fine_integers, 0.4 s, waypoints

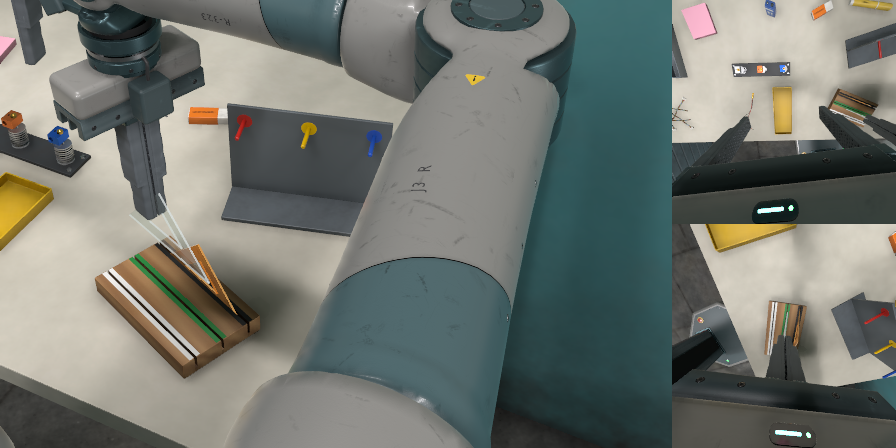R 580 77 144, -2 -4 -100, 87 -49 0, 1. L 657 302 237, 0 0 -100, 0 -100 0, 128. Camera -37 -295 789, 69 20 -69, 31 -95 3
57984,7739,14366,26946,15676,-660,75,65696,30235,23749,31411,-4,-39,12800

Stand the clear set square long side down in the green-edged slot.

57977,7734,11064,26943,15694,-665,11,65678,30226,23762,31420,-2,-21,12800
